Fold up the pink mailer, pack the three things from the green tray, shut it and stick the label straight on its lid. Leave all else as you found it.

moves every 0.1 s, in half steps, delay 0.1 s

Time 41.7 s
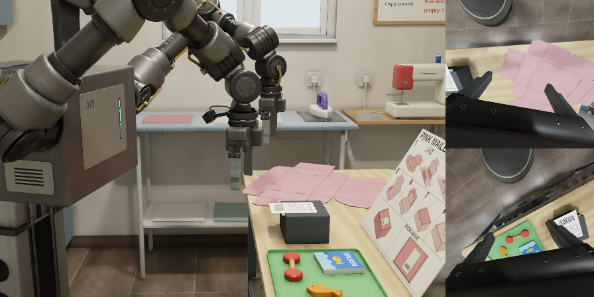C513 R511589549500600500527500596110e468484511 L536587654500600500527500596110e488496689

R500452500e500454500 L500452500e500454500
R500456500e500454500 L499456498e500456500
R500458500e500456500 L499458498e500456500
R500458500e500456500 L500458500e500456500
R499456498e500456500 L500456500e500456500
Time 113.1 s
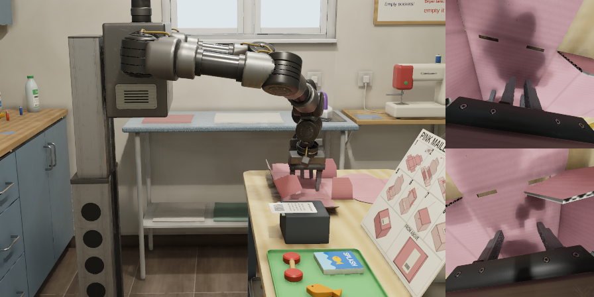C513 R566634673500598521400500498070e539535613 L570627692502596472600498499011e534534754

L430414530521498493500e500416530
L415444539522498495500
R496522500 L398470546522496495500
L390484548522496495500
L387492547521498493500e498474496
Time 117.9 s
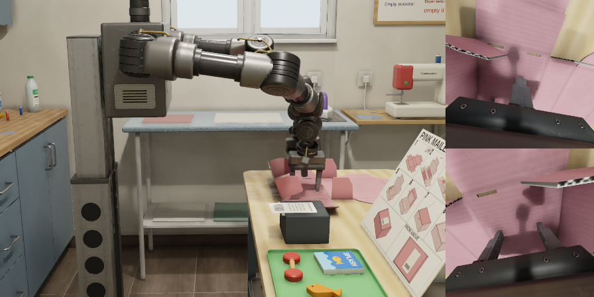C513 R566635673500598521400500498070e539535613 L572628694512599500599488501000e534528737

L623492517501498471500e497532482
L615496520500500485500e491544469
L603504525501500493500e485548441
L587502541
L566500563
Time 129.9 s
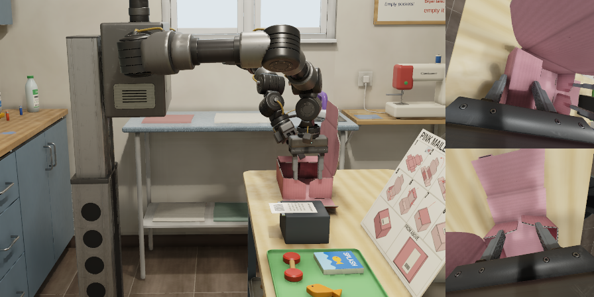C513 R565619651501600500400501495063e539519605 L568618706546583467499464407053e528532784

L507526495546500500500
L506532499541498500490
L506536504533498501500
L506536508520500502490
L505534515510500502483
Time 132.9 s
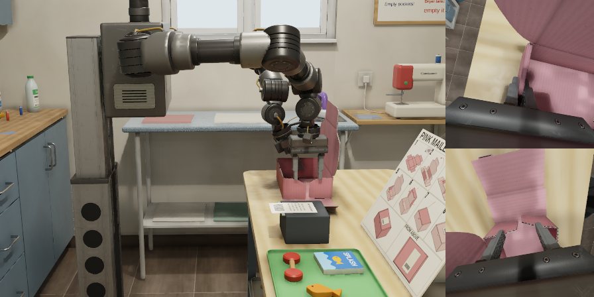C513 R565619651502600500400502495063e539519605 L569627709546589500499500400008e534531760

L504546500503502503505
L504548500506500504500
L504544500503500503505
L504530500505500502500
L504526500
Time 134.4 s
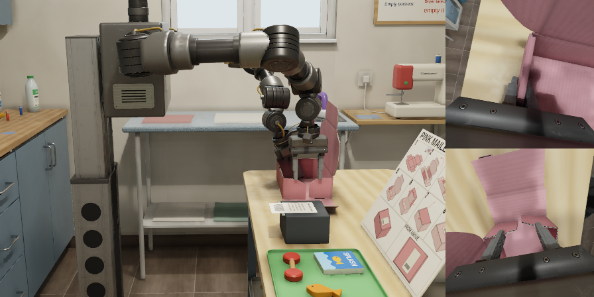C513 R565619651502600500400502495063e539519606 L568633709544589504497506400011e534535756

L508538508513498494505
L508538508511496495500
L508538508511496495505
hold
hold
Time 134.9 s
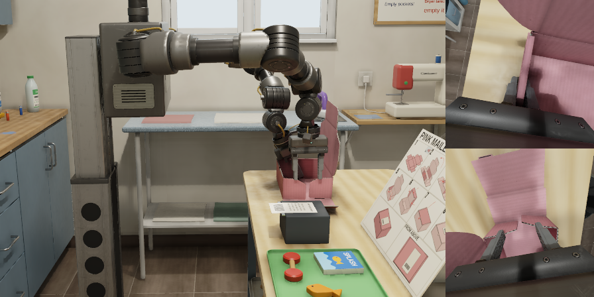C513 R565619651502600500400502495063e539519606 L568633709544590506496508400013e534535755

L508538508508496494505
L508538508508496494510
L508538508508496494509
hold
L511534504504496489500
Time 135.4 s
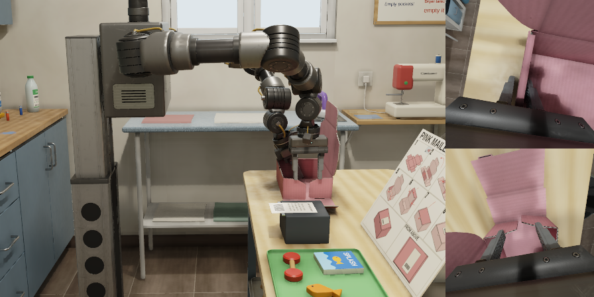C513 R565619651501600500400501495063e539519606 L568633710542590508496510401023e534535754

L510534502
L510534498
L513534494503498486500
L517532493503498481500
L518532492503498477500
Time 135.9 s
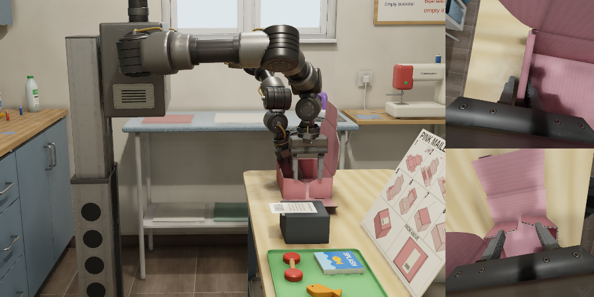C513 R565619651501600499400501495063e539519606 L568634710542590508496511401021e534535753

L521532493503496477500
L519530494500496480500
L515522494496494486500
L511508495494494492508
L506490498489492496500
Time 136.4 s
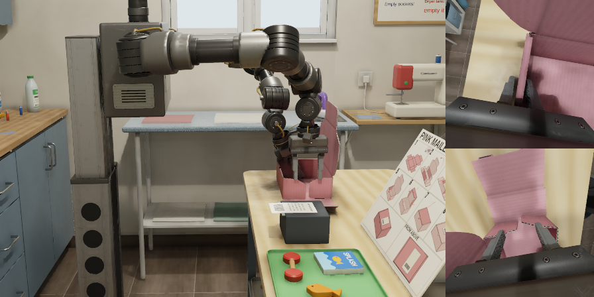C513 R565619651501600499400501495063e539519606 L569633709546589506495509400022e534535754

L504480500490494498500
hold
R503524497
hold
L504504500
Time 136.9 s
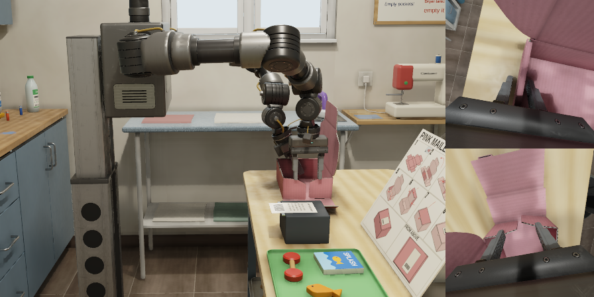C513 R565619651501600500400501495063e539519605 L569629709546589502498503400030e534533758

L504504500500498500500
hold
hold
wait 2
L506506498
L507508497
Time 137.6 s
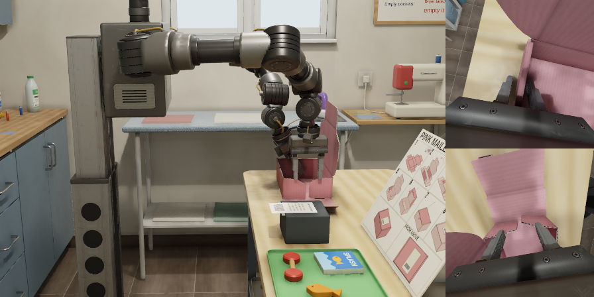C513 R565619651501600500400501495063e539519606 L569629709546589502499503400030e534533758

hold
hold
hold
R494478481499500503460 L507514501496500502470
R485438461501500502460 L510522502494502501500
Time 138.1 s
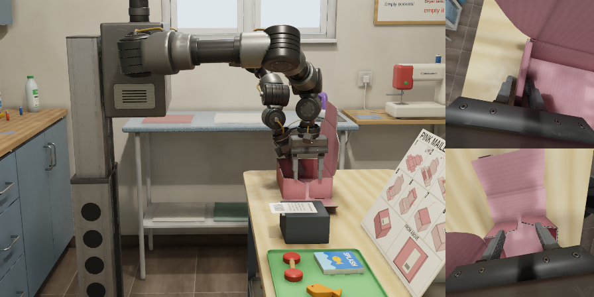C513 R565619651501600500400501495063e539519606 L569630709546589502499503400030e534533758

R486426428500494500460e477438421 L508520503494500501500
R489450404502484499460e470452411
R495484404504458498464
R503506420507432495500 L498506501
R509526440508414492500 L497506508
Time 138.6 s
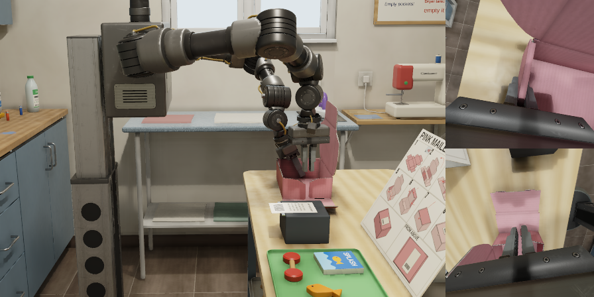C513 R563608633502600501402502478001e534509589 L570632709546589499499500400009e534535761

R509538450508410492500 L495506518
R510548463508410492500 L489506529502498499500
R512554473508410492500e491538474 L486506534
R514560483508410492500e495550478 L485506537502496499500e498496525
R515564485508410492500e495558485 L487506536e496494521
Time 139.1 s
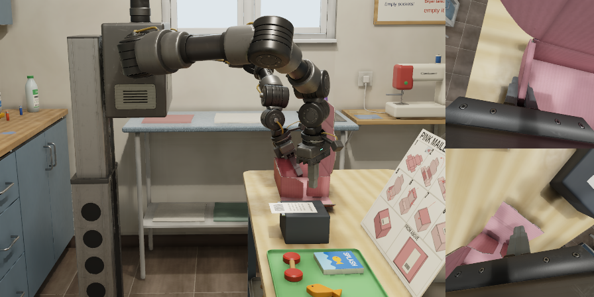C513 R565618623503599510443510418000e529513578 L568632714546589500500500400009e533535764

R515562489509410492500 L490506528
R513560490508416492500e501550502 L492506521500498500500
R508540494506442493500e500534500
Re498520496
hold
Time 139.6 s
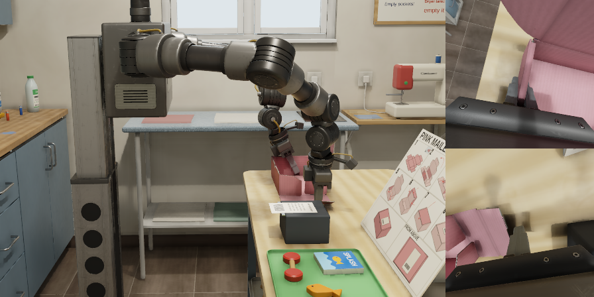C513 R568630620500598517502517402000e529525576 L566632718546589501502500400009e532534769

R500500500500500500500
hold
hold
R499516507504500500500
R497530514506500499500
R496524526509502496500
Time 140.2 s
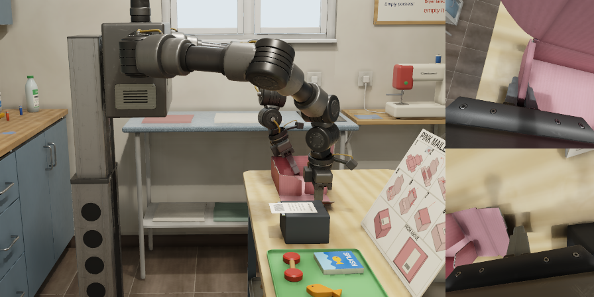C513 R568631621500598518502518402000e529526576 L566632719546589501502500400009e532534769

R498502536512502493500
R500476539516504487500
R499464538519504483514
R500454539525506478500 L498506501
R499450538530508478536
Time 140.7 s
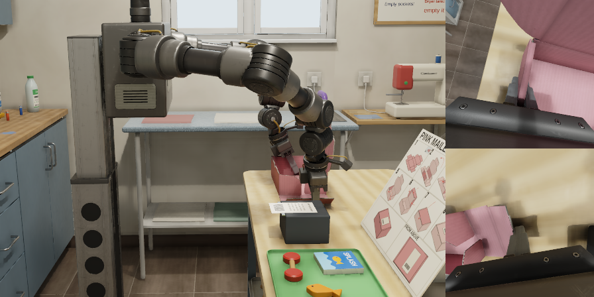C513 R567632627506596527502527404000e526529571 L566632719545589501502500400009e532534769

R500452535532510479500
R499458538535510480540
R499472542536510482531
R499486544536510482537
R500506541537512484500
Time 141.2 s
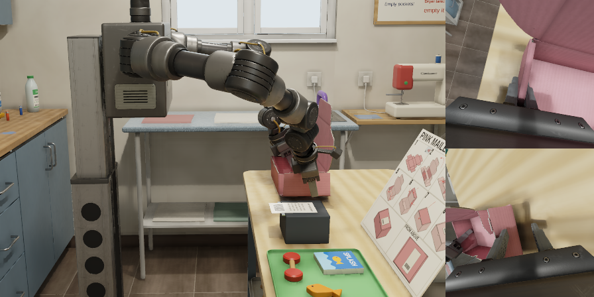C513 R567620636527582550502552415056e516532558 L566632719545589500502500400009e532534769

R500518539537512484510
R500526539537514486500e473570492
R500526539537514486491e476570500
R499520538533510490500
R497510534524504496487
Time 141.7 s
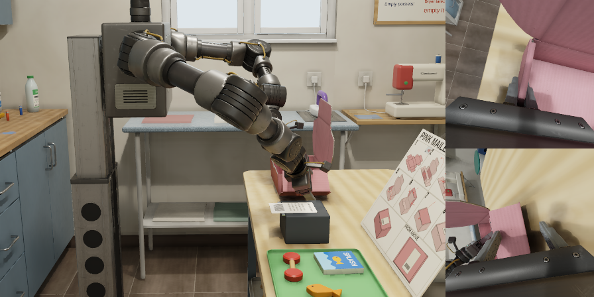C513 R567624646542560568501575434075e509547555 L566632719545589501502500400009e532533769

R498494531514500498500
R499482529504498500495
R500472530494498501500
R500470535485498500500
R498472540476498500497
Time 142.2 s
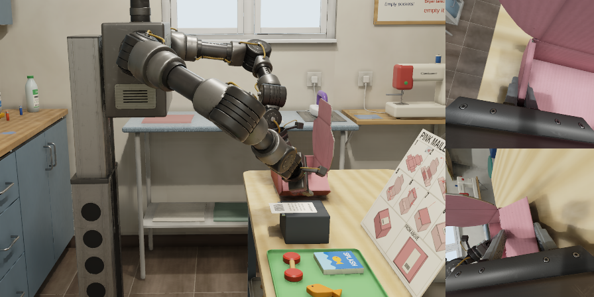C513 R567622652545552573501581441058e509551556 L566632719545589501502500400009e532533769

R498476545470498500500 L501506497504500498500
R498482546465498500500
R500496535461500500500
R500502526459500500500e564450572
R501504523459500500500 L500506496
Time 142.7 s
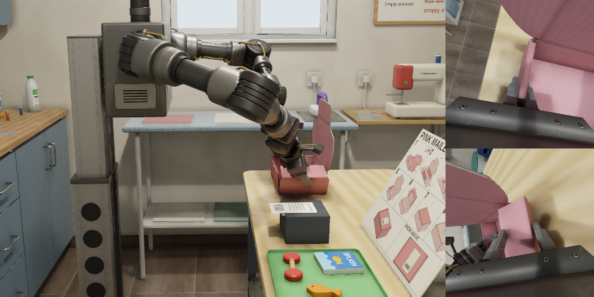C513 R566618660545569557502563423055e520542565 L566632720545589501502500400009e532533769

R501504522456500499500
R502508519454500498497
R502510514454498498500
R502514510454500500497
R503520503454500500500
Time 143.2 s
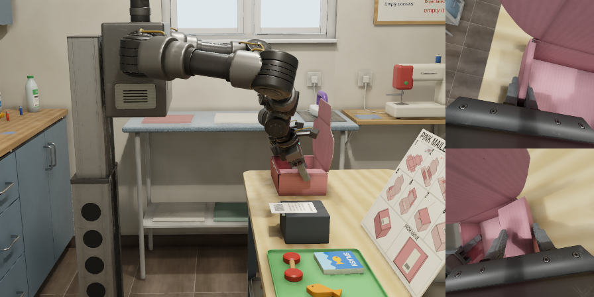C513 R566619665545584530503533406052e534532587 L566632719545589501502501400009e532533769

R503526501456500499489
R502530495462500499500e520492600
R503534492473502499490
R504530485485502500490
R504526483494500501469
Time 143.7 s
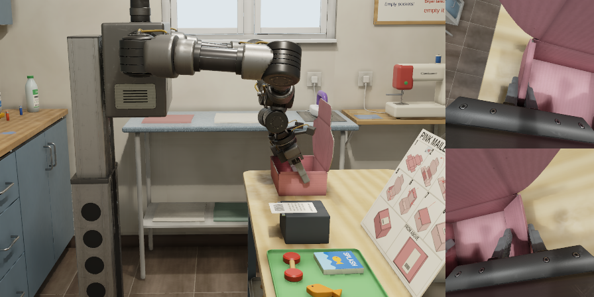C513 R566624666546589504503503400031e540528611 L566632719545589501502500400009e532533769

R503516481
R502510484502500499500
R500508489513500501500
R500506491527500501500
R500504491523500503500
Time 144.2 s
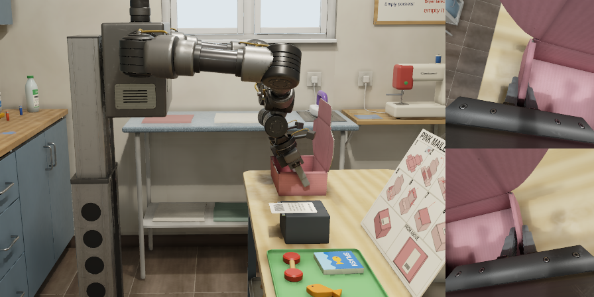C513 R566627664546589504502503400012e539531609 L566632719545589501502500400009e532533769

R500504491510500502500
R501504493487500501500
R501506497475500502500
R501504497478500501500
R501504497489498500500
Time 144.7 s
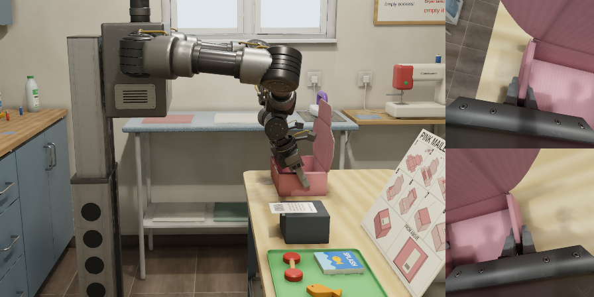C513 R566627662546589505502505400010e539531607 L566632718545589501502500400009e532534769

hold
R503504497 L502506504
hold
L502506504
hold
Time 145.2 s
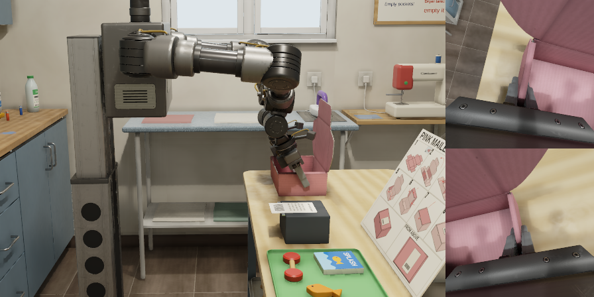C513 R566627662546589501502500400008e539531611 L566632719545589501502500400009e532534769

hold
R503516497500500500505 L502506504501500497505
R503528497500502500500
R503538497498502501500
R502546495496500502500
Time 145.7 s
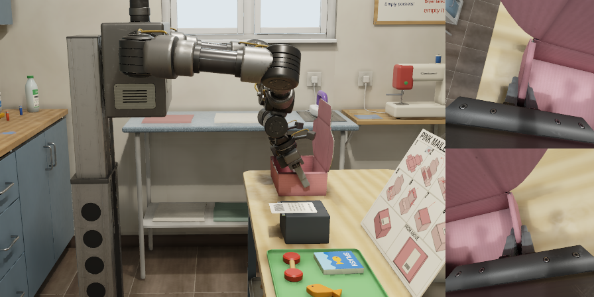C513 R566627662546589501502500400008e539531611 L566632719545589501502500400009e532534769

R502542495496500502505
R504540494494502501500
R503534492490502502500
R502534490487502501500
R504536489486502497500
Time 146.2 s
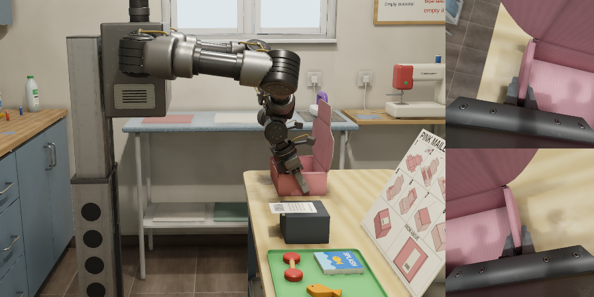C513 R566632662545589500502499400009e539534612 L566632719545589501502500400009e532534769

R504536489486502497505
R503536488485502496505
R505538487
R505538487485504496505
R505538487484504494500
